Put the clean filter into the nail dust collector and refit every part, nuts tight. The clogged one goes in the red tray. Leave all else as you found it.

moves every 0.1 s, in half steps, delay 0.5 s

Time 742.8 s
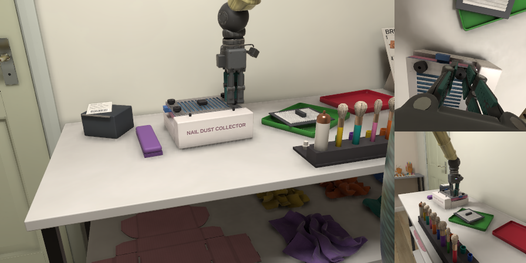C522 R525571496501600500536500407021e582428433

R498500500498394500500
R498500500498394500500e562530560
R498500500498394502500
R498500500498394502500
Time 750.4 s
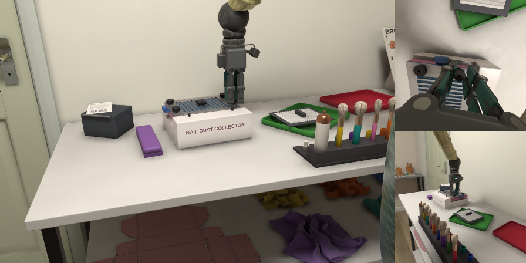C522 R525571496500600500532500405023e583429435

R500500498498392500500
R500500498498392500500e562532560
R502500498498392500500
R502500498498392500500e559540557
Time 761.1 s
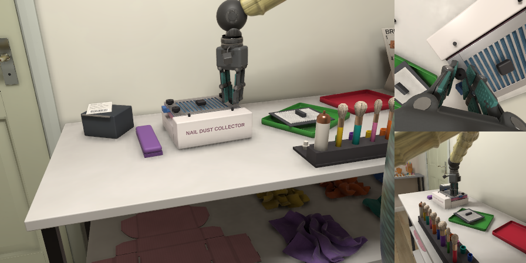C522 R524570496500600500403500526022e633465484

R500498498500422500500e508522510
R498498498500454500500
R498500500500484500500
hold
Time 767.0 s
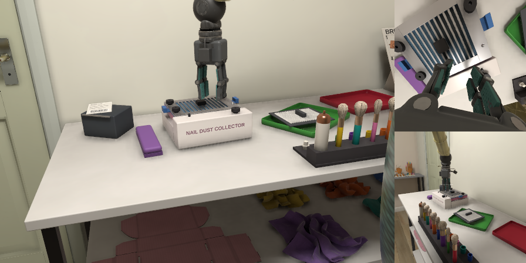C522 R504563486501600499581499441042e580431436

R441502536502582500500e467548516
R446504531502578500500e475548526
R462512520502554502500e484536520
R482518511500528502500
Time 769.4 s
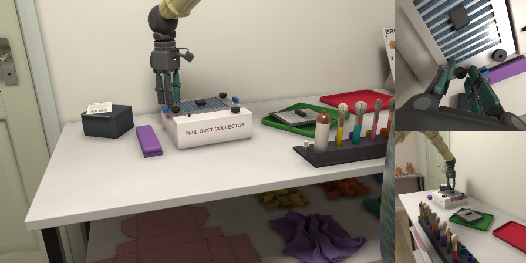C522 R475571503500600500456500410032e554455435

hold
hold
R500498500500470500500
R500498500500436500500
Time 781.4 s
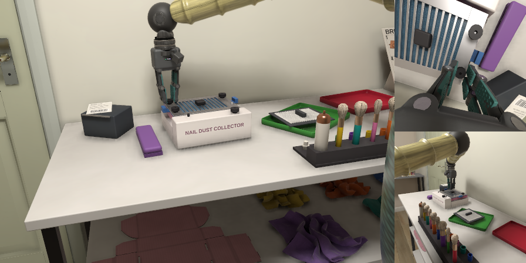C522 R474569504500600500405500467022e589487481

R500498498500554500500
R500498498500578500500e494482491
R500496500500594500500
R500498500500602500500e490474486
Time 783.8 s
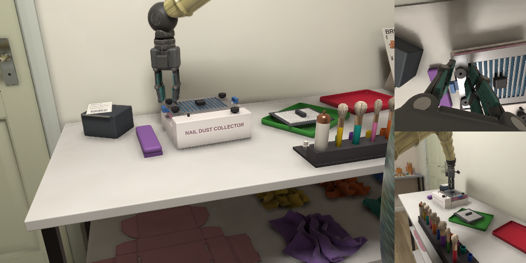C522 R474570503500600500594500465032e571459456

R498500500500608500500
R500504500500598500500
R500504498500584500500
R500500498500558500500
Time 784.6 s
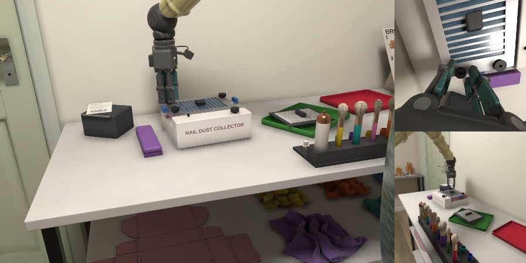C522 R474570503500600500461500408032e556455437

hold
hold
hold
R500500500502480500497e512500514
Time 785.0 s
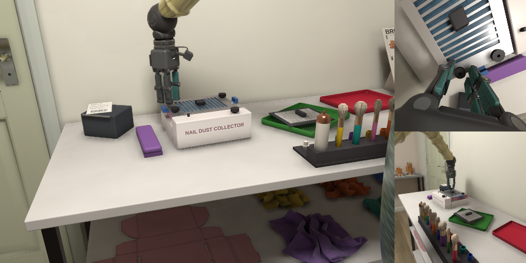C522 R474570503500600500456500410032e555455436

R500500500500448500500
R500500500500422500500
R500500500500404500500
R500500500500394500500
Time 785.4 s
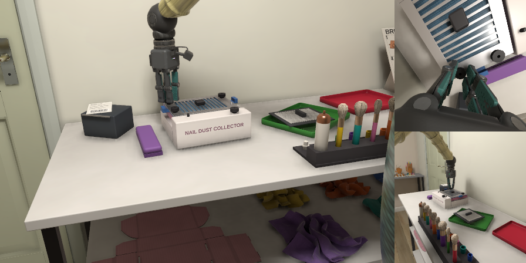C522 R474570503500600500458500409021e555455436

R500500500498394500500e538510547
R500500500498394500500
R500500500500392500500e538516547
R502500500500392500500
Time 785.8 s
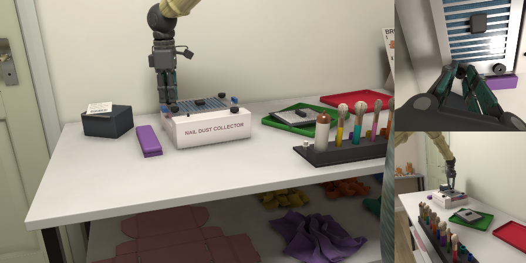C522 R474570503500600500509500400021e560455442

R502500500498394500500
R500500500498394500500
R500500500498392500500e531526542
R500500500498392500500
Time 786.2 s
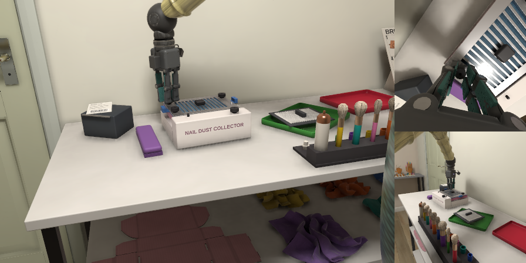C522 R474570503500600501579500439021e568458452

R502500500498394500500e530530538
R500500500500394500500
R500500500500392500500
R500500498498392500500e523530531
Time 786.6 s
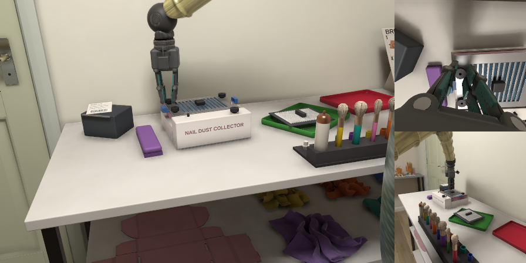C522 R474570504500600500597500526021e575462461

R500500498498394500500
R500500498500394500500e519532528
R500500498500392500500
R500500500498392500500
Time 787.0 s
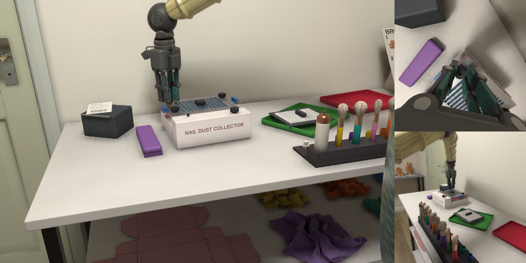C522 R474570504500600500556500583021e580468468

R502500500498392500500e517530521
R500500498500394500500
R500500498500394500500e515530519
R500500498498394500500
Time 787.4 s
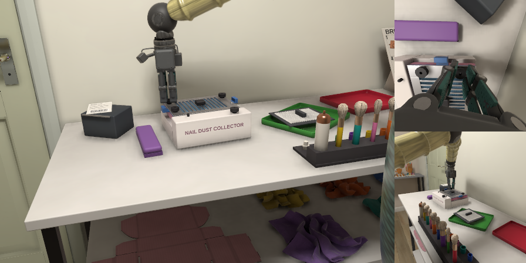C522 R474570504500600501477500597021e584475474

R500500498498396500500
R500498498498404500500e508526514
R500498498498414500500
R502498500500440500500
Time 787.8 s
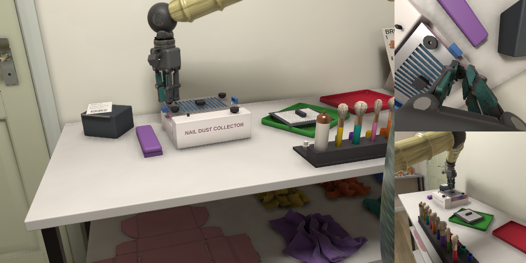C522 R474570504500600501413500550021e587481478

R502498500500472500500
hold
hold
R500498498500502500511
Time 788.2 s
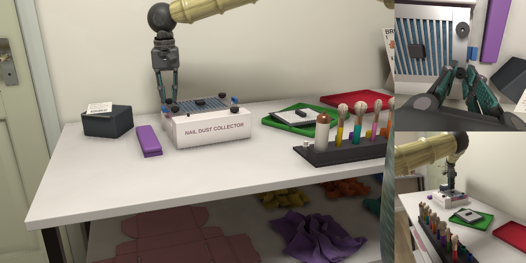C522 R474569504500600500402500479021e589486481

hold
hold
R500500500
R500502500500506500500
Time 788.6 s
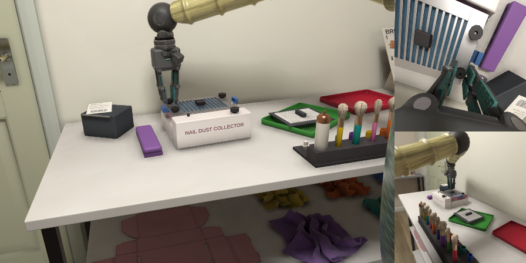C522 R474569504500600500406500467021e589487481

R500500500500532500500
R500496498500562500500e495490495
R498496498500584500500
R500498500500596500500
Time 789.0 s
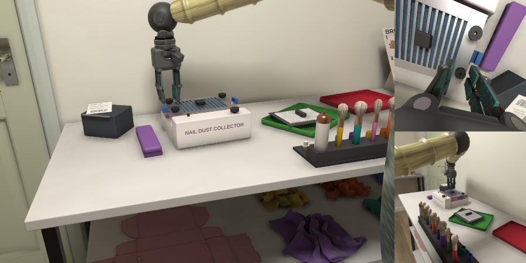C522 R474569504500600500405500468032e590486481

R500496500500602500500e488476488
R500498498500606500500
R500500500500608500500e489474484
R500500500500608500500
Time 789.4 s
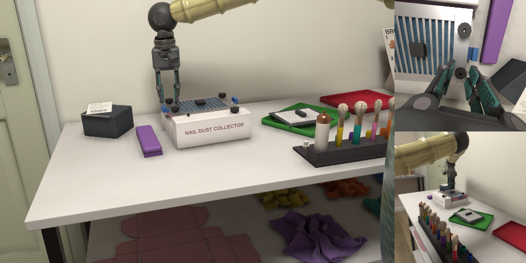C522 R474569504500600500400500509032e589484480

R500498500500606500500e485472481
R500498500500606500500
R500500498500608500500e481474478
R498498498500608498500
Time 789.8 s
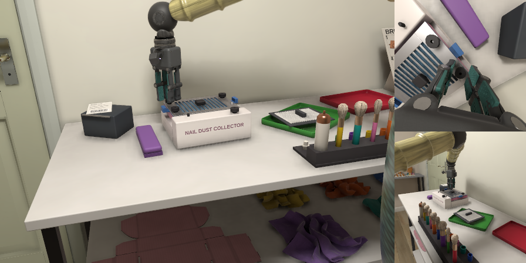C522 R474569504500600500437500578032e586478477

R500498500500606498500e480474474
R498498500502606500500
R500500500500608500500
R500498500500608500500e477474469
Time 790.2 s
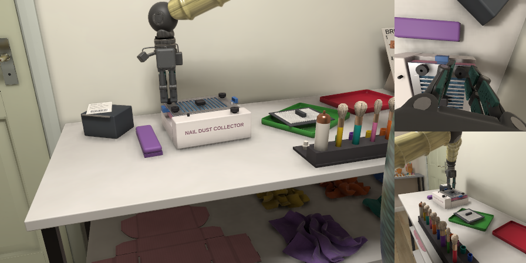C522 R474569504500600500514500599032e583472472

R500500500500606500500
R500500500500606500500e475476467
R500500498500608500500
R498498498502608500500e471478460
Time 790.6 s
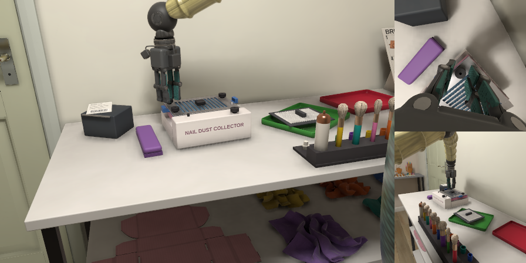C522 R474569504500600500582500557032e578465465

R500498498500606500500
R500498500500606500500
R500500500500606500500e465484457
R498500498500606500500
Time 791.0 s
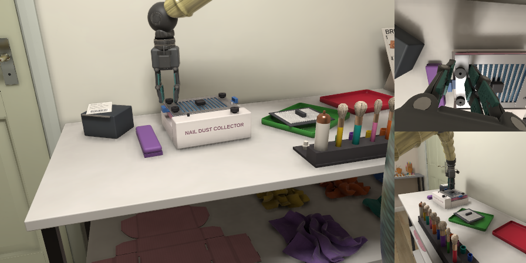C522 R474569504500600500598500479032e572460458

R500500500500608500500e465490457
R500502500500606500500
R500502500500594500500e468498462
R498502500500578498500
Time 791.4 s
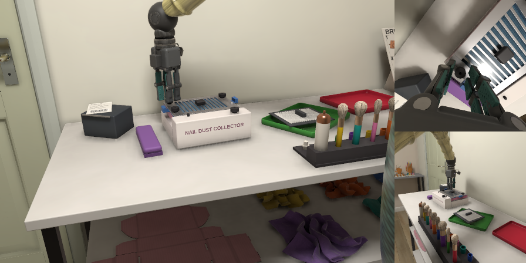C522 R474569503500600500551500414032e565456449

R500500500500546498500
R500500498502516500500
hold
R500500498500500500486
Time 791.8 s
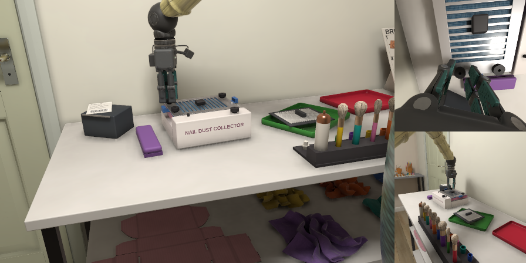C522 R474570503500600500476499403032e558455440

hold
hold
R500500500
R500500500500496500500
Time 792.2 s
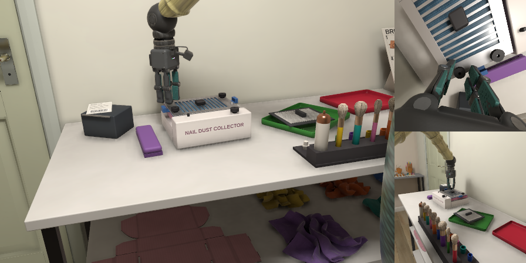C522 R474570503500600500456500410032e555455436

R500500500500470500500e515500519
R500500500500440500500
R500500500500416500500
R500500500500400500500
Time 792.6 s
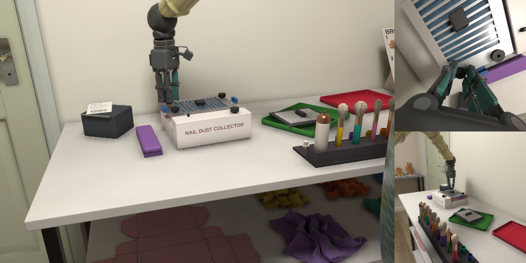C522 R474570503500600500456500410022e555455436

R500500500498394500500e538510549
R500500500498392500500
R502500502498392500500e538516549
R500500502500394500500
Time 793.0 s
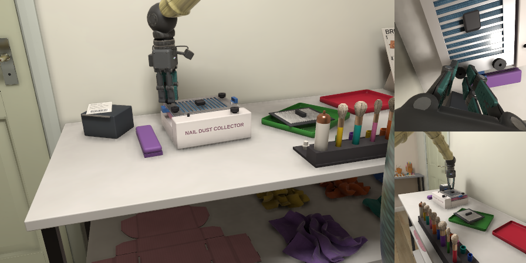C522 R474570503500600500495500400022e559455441

R500500500500394500500e535520545
R500498500498394500500
R500498500498394500500
R500500500500392500500e528526537
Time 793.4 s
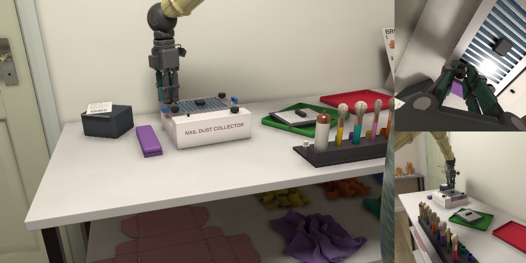C522 R474570503500600500570500428022e567457451

R500500500500392500500
R500500500500394500500
R500500500500394500500e525528533
R500500498500392500500
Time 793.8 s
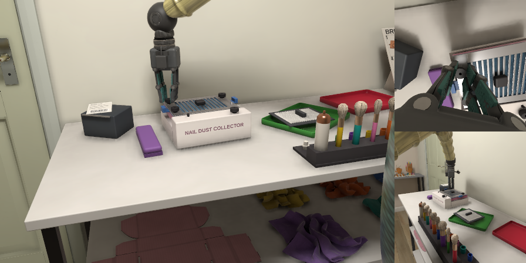C522 R474569504500600500600500501022e574462460

R500500500500392500500
R500500500500394500500e519532528
R500500498500394500500
R500500500500392500500
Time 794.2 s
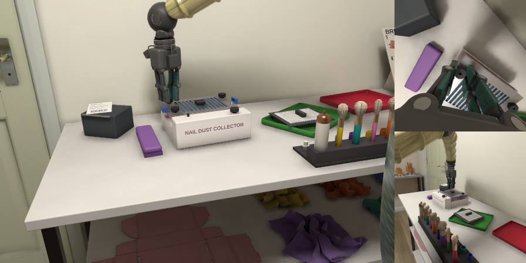C522 R474569504500600500567500574022e580467468

R500498500500392500500e514530523
R500498498500394500500
R500500500498394500500e513530519
R500500500498392500500
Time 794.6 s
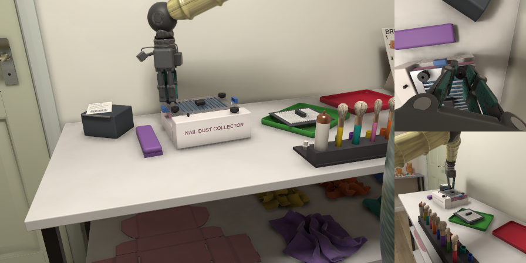C522 R474569504500600500492500600022e584474473

R500500498500394500500e511528516
R500498498500398500500
R500500500500408500500
R500500500500420500500e506520509
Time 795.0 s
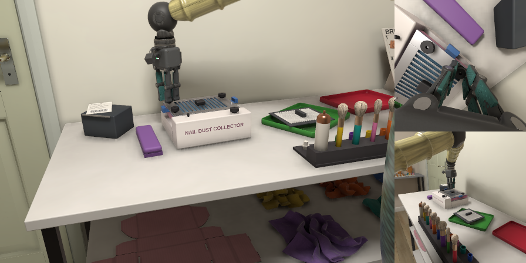C522 R474569504500600500416500554022e587480478

R500498498500448500500
hold
hold
R500488498
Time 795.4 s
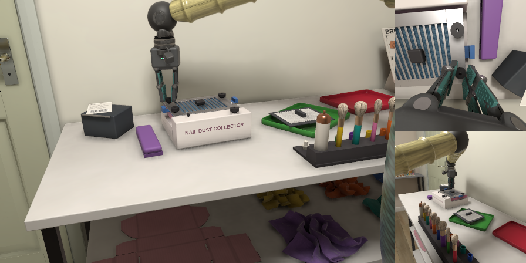C522 R474569504500600500400500490022e589485480

R500476498500504500500
R508472489500524500500
R516478480500550500500e517470497
R523486474500572500500e521466498
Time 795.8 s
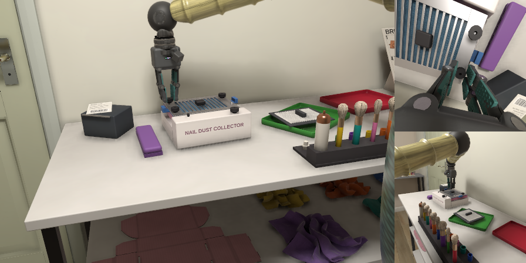C522 R474569504500600500405500468022e590487481

R528496468500586500500e521462496
R529500464500592500500e520456491
R529500463498594500500e517454487
R529500464498596500500e515450482
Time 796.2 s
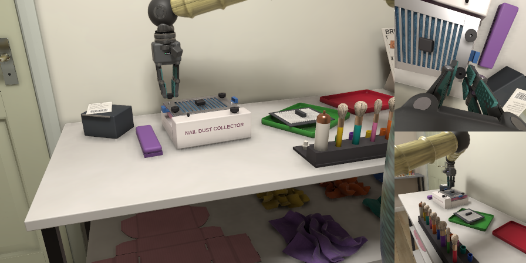C522 R476564502500600500401500487022e592482481

R531500465500596500500e514450480
R531498465500596498500e510448477
R529498464498596498500e507448473
R529500464500596500500e504444468
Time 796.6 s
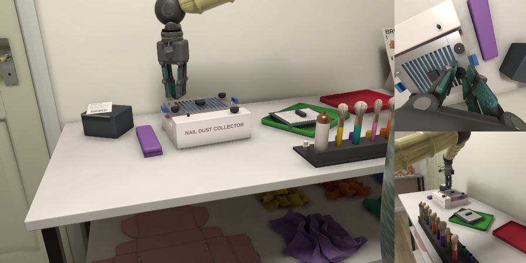C522 R483564493500600500420500560022e596472479

R529502464500596500500e502444464
R529498464500596500500e499442459
R531498465500596500500e496442455
R531500463500596500500e493440450
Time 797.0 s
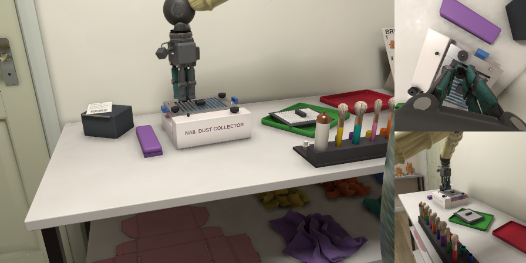C522 R489564486500600500472500596022e599461474

R529500463498596500500e487442445
R528502466498592500500e482446442
R526506468500586498500e480452444
R518516479500558498500e480474462
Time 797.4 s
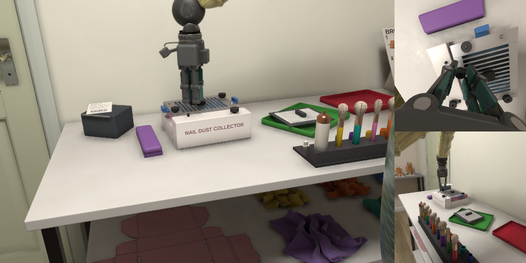C522 R496564477500600501552500586022e599447464

R508526489500528500500
R502526498
R500518500
R500510498500500500500
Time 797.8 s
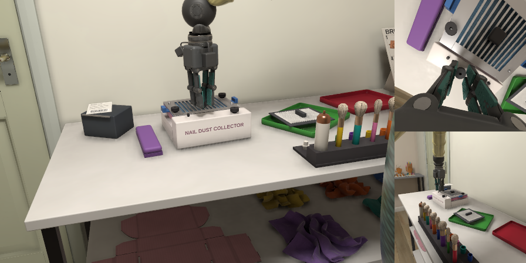C522 R502565470500600501593500536022e596435452

hold
hold
hold
R500500500
